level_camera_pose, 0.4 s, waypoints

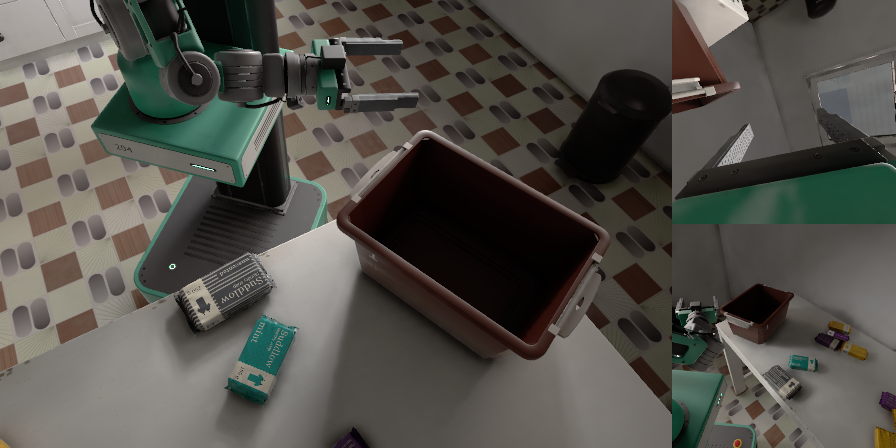R 114 540 636, 99 9 14, -14 -5 99, 110. Camera 769, 1 84 54, 100 -1 0
R528635409599509514486495599110

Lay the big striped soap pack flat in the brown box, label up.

R526635407598514514485505599110
